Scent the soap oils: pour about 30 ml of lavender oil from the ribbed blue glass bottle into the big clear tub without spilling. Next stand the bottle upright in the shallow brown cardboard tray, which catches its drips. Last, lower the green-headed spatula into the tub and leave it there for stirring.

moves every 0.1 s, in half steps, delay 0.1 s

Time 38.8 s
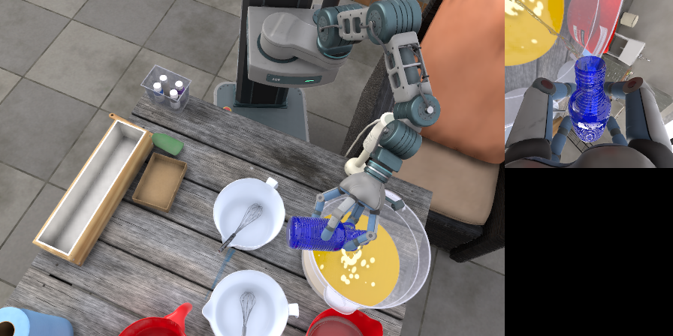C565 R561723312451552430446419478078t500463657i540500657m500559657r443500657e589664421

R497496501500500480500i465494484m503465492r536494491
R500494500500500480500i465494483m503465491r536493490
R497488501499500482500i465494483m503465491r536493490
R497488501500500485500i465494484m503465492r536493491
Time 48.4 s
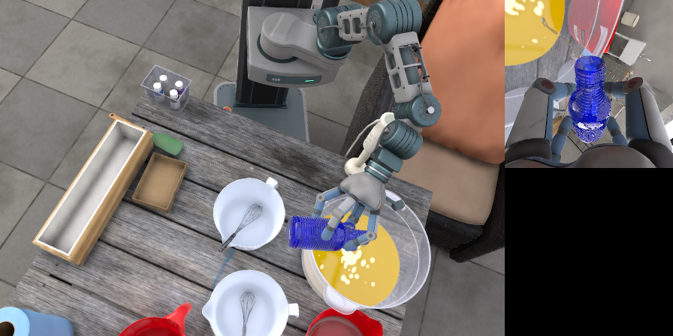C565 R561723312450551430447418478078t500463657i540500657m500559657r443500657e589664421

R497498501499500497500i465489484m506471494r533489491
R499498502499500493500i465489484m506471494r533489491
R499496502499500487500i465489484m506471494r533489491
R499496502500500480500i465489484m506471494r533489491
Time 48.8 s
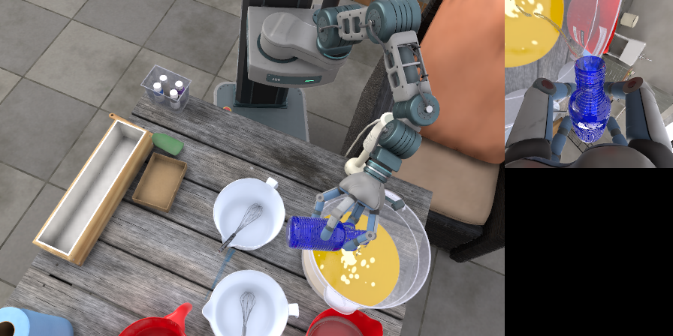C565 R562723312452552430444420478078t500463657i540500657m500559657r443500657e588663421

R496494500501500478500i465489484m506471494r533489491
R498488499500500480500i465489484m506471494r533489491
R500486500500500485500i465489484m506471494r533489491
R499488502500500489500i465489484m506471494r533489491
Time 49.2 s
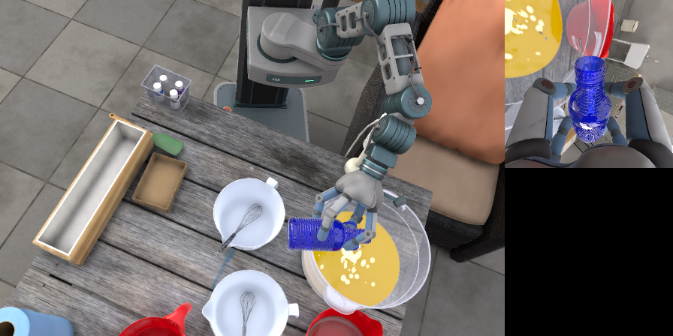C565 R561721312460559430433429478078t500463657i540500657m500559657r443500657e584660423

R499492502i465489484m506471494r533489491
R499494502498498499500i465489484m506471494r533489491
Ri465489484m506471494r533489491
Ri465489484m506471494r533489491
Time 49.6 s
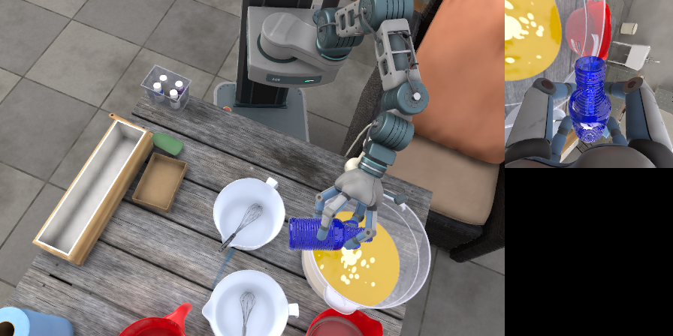C565 R561720312463560429430432478078t500463657i540500657m500559657r443500657e583659425

Ri465489484m506471494r533489491
Ri465489484m506471494r533489491
Ri465489484m506471494r533489491
Ri465489484m506471494r533489491
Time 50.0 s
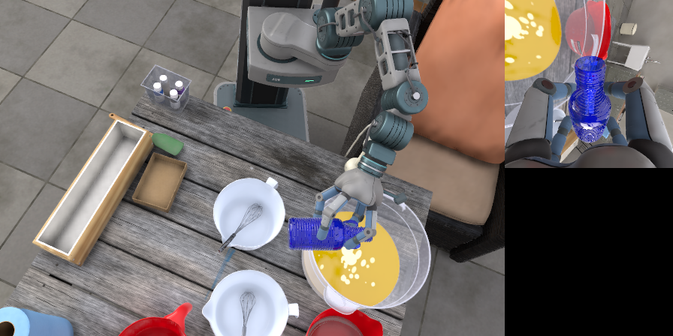C565 R561720312463560429430432478078t500463657i540500657m500559657r443500657e583659425

Ri465489484m506471494r533489491
Ri465489484m506471494r533489491
R500498500i465489484m506471494r533489491
Ri465489484m506471494r533489492
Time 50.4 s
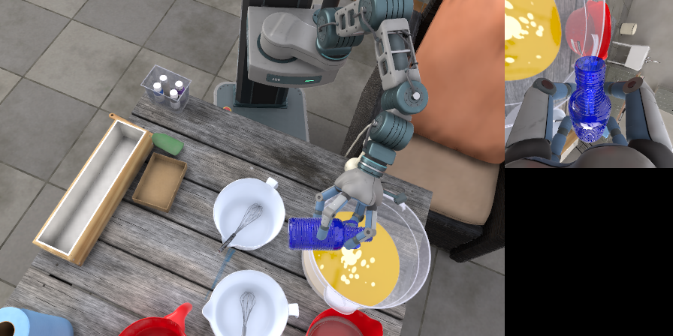C565 R561720312463560429430432478078t500463657i540500657m500559657r443500657e583659425

Ri465489484m506471494r533489492
Ri465489484m506471494r533489491
Ri465489484m506471494r533489491
Ri465489484m506471494r533489492
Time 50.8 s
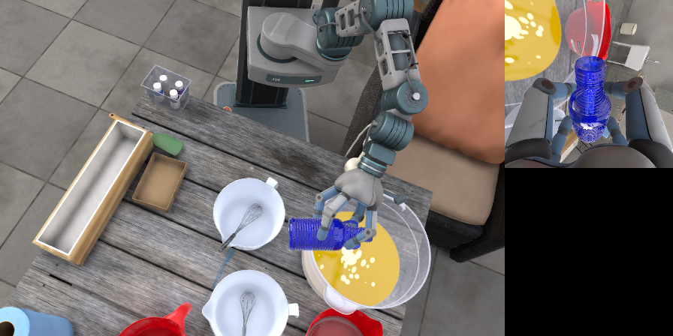C565 R561720312463560429430432478078t500463657i540500657m500559657r443500657e583659425

Ri465489484m507471494r533489492
Ri465489484m507472494r533489492
Ri465489484m507472494r533489492
R499496502502500496500i465489484m507471494r533489492
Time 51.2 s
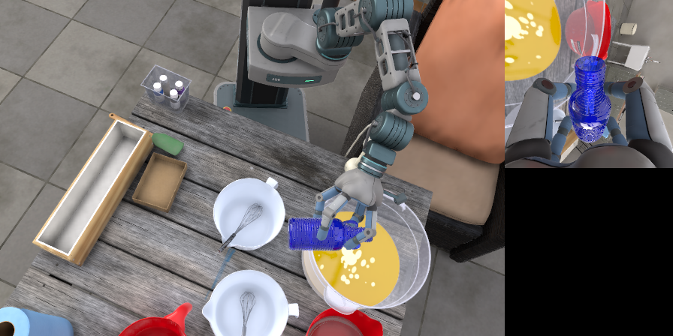C565 R561720312463560429430432478078t500463657i540500657m500559657r443500657e583659425

R497490501500500489500i465489484m507471494r533489491
R496480500500500480500i465489484m507471494r533489491
R497472501499500473500i465489484m507471494r533489492
R495468502499502467500i465489484m507471494r533489492
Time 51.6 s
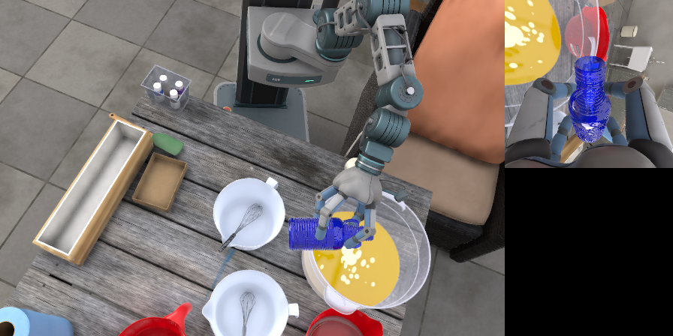C565 R561718312470564429423440478078t500463657i540500657m500559657r443500657e581657426

R487468505498502464500i465489484m507471494r533489492
R476472509496504463500i465489484m507471494r533489492
R466476514494508463500i465489484m507471494r532489492
R453482519492512464500i465489484m507471494r532489492
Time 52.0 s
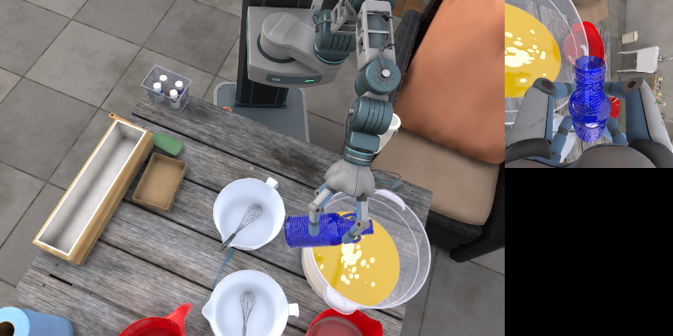C565 R558712313486568428409462482078t500463657i540500657m500559657r443500657e574654430

R437488525488514467500i465489484m507471494r532489492
R422496529487518470500i465489484m507471494r532489492
R410502533486522472500i465489484m507471494r532489492
R402508536486524477500i465489484m507471494r532489492
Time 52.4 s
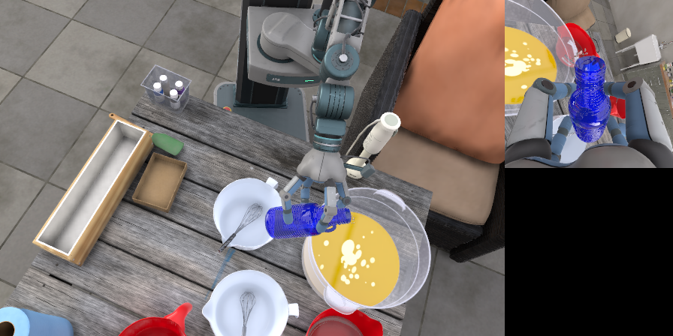C565 R544710318493564424401484496078t500463657i540500657m500559657r443500657e567651435

R397512541487526479500i465489484m507471494r532489492
R397516541486526481500i465489484m507471494r532489492
R397516541486526481500i465489484m507471494r532489492e476506505
R397518541486528481500i465489484m507471494r532489492
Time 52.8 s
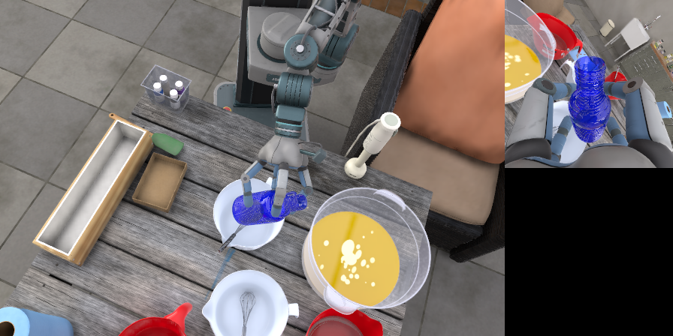C565 R522713327488557419401501516078t500463657i540500657m500559657r443500657e561649438

R400516544486528483500i465489484m507471494r532489492
R398520543486528481500i465489484m507471494r532489492
R399522546486528481500i465489484m507471494r532489492
R403524547486528481500i465489484m507471494r532489492
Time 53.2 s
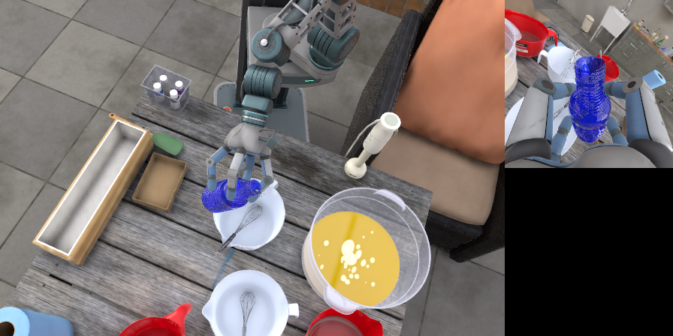C565 R503717335480551416407516532078t500463657i540500657m500559657r443500657e555650438

R405526548485528480500i465489484m507471494r532489492
R404528550485528480500i465489484m507471494r532489492
R407532553485528480500i465489484m507471494r532489492
R413534554485528480500i465489484m507471494r532489492
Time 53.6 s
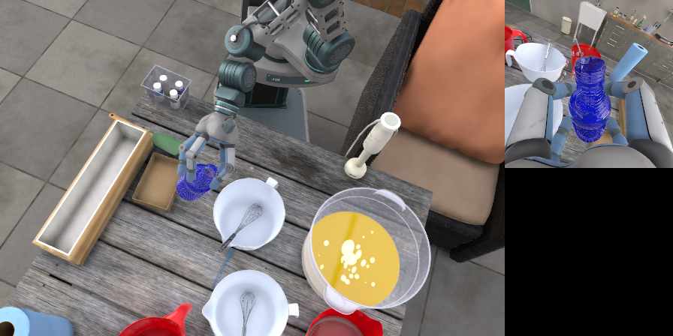C565 R480723347468545416421536549078t500463657i540500657m500559657r443500657e544652437

R417536556485528478500i465489484m507471494r532489492
R420540559485528478500i465489484m507471494r532489492
R422546560485530480500i465489484m507471494r532489492
R429552554486526481500i465489484m507471494r532489492e440530507
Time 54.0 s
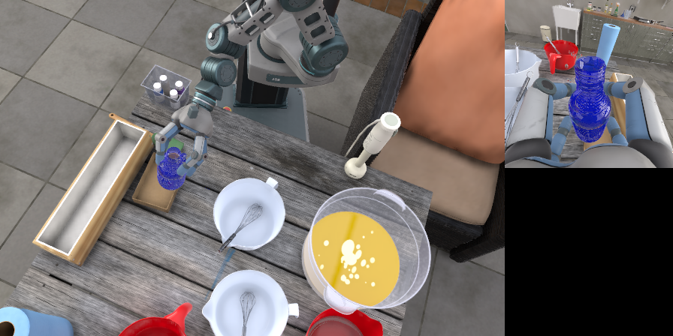C565 R464730357459541419437552558078t500463657i540500657m500559657r443500657e531655437

R439558545489522484500i465489484m508471494r532489492
R458556532491516490500i465489484m508471494r532489492
R478548515i466489484m508471494r532489492
R495532507501502498500i466489484m508471494r532489492
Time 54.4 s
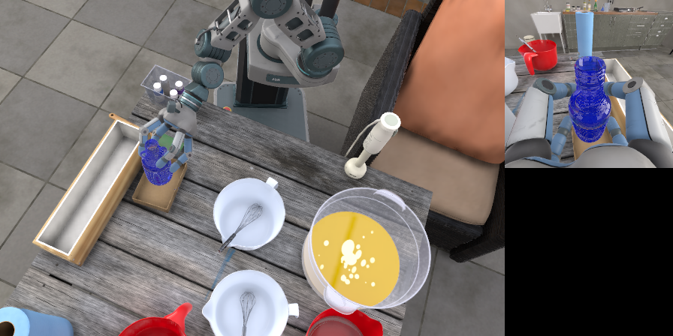C565 R450742367451539422454564562078t500463657i540500657m500560657r444500657e518663438

R501514503i465489484m508471494r532489492
Ri465489484m508471494r532489492
Ri465489484m508471494r532489492
Ri466489484m508471494r532489492
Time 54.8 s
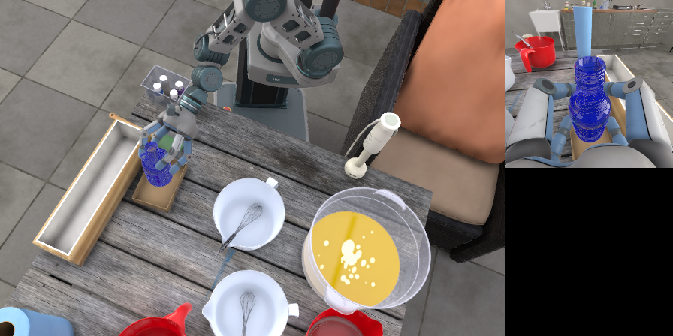C565 R450747368450540423455564562078t500463657i540500657m500560657r443500657e515665438

Ri466489484m508471494r532489492
Ri465489484m508471494r532489492
R500498500498500499500i465489484m508471494r532489492
Ri466489484m508471494r532489492
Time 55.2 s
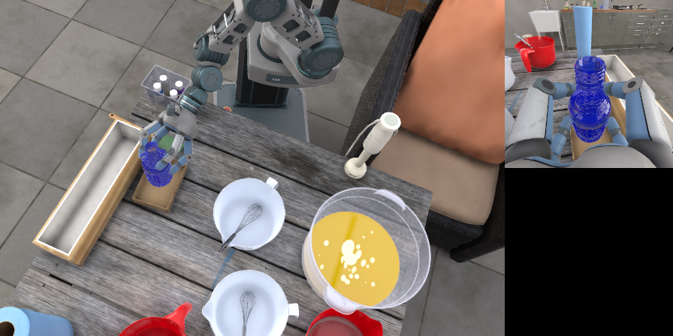C565 R450747368450540423455564562078t500463657i540500657m500560657r444500657e515665438

Ri466489484m508471494r532489492
Ri466489484m508471494r532489492
Ri465489484m508471494r532490492
R500504500i465489484m508471494r532490492
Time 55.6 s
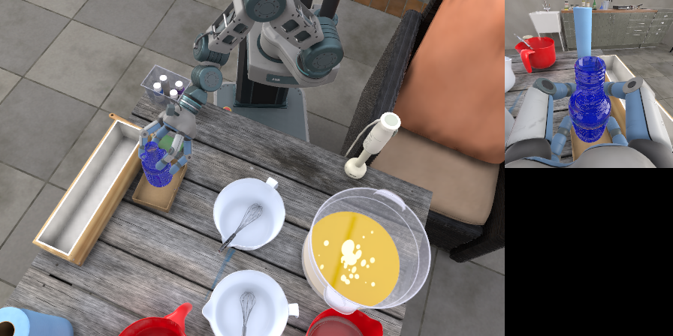C565 R450747368451540423455564562078t500463657i540500657m500560657r444500657e515665438

R500524500i466489484m508471494r532490492
R500542500i466489484m508471494r532490492
R497552501i466489484m508471494r532490492
R497548501i465489484m508471494r532490492
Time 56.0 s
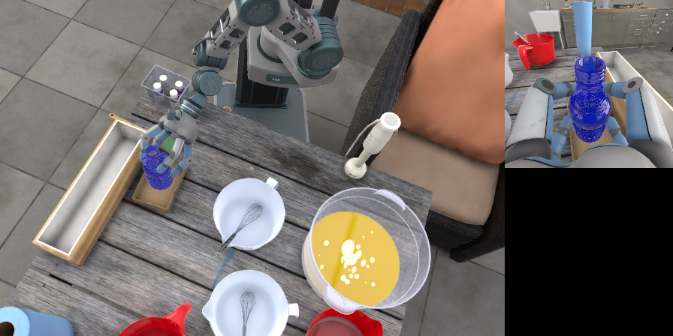C565 R449753368451540423455564562078t500463657i540500657m500560657r444500657e512669437

R500536500501500498500i466489484m508471494r532490492
R502522501i466489484m508471494r532490492
Ri466489484m508471494r532490492
R499502502i465489484m508471494r532490492
